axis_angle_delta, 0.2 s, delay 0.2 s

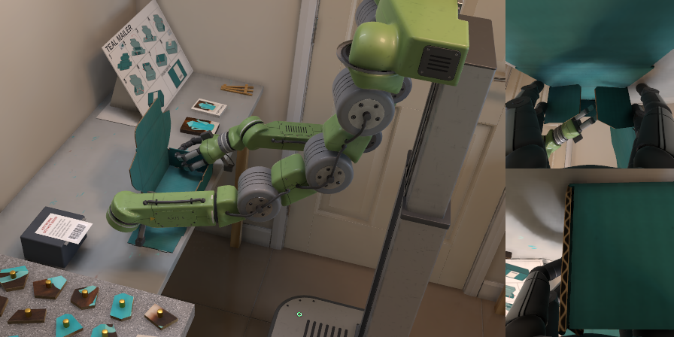R 566 -90 40, 83 3 -55, -4 100 -1, 2, tips 18 -15 144, 18 4 142, -18 3 141, -18 -15 144. L 537 127 27, -4 -78 -62, 100 -5 -1, 126, tips 18 77 145, 18 -76 145, -18 -76 145, -18 76 146. Base. Camera 63 1290 1135, 16 -78 -61, -96 -26 7

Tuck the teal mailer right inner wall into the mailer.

right position: -0.2 0.0 -1.1; rotation: -0.18 0.90 0.39 0.7; gripper: 0.0; thumb: 0.1 2.6 -1.4; index: 0.0 -3.1 -2.3; middle: 0.0 -2.7 -2.0; ring: 0.0 3.8 -2.3
left position: -0.6 1.4 0.4; rotation: 0.65 -0.13 0.75 6.5; thumb: 0.0 0.0 0.0; index: 0.0 0.0 0.0; middle: 0.0 0.5 0.1; ring: 0.0 -0.1 -0.1
base: 0.0 0.0 0.0
